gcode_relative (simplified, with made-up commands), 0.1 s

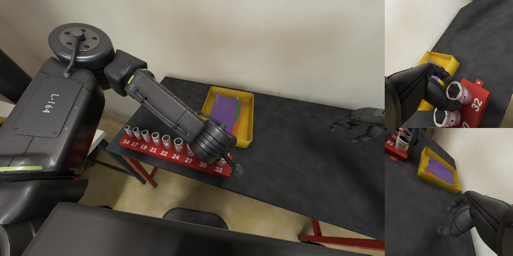R 419 -420 177, 10 -10 -99, 70 71 0, 25, tips 12 13 105, 13 66 105, 5 37 62, -8 34 56, -18 33 50. L 346 -70 97, 0 1 -100, -82 57 0, 50, tips 12 -8 104, 20 -70 106, 5 -71 106, -9 -34 55, -18 -32 50. Base. Head 8 52. Camera 127 9 500, 61 9 -79, 14 -99 0

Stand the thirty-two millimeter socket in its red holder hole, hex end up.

T1 G91 G1 X0.0 Y0.0 Z0.0 A0.0 B0.0 C0.0 S25.1
T2 G91 G1 X-0.6 Y-4.3 Z12.4 A0.0 B0.0 C0.0 S55.1
